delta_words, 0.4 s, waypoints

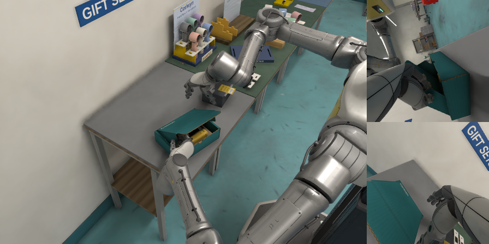R 71 756 870, 17 98 12, -82 7 56, 99, tips 9 -6 134, 25 109 136, 6 108 136, -11 109 131. L -29 857 737, -42 31 85, -87 14 -48, 0, tips 17 -43 133, 24 -58 134, 7 -59 134, -12 -58 132. Base. Camera 963, 0 71 70, 100 0 0

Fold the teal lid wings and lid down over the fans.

R left 18 up 1 near 46 tipnear 13 cw 11 tipright 4 open 1t500500500i500499500m500500500r500500500 L down 1 away 1 tipaway 0t498490496i500505498m500501500r500503499 B500500500
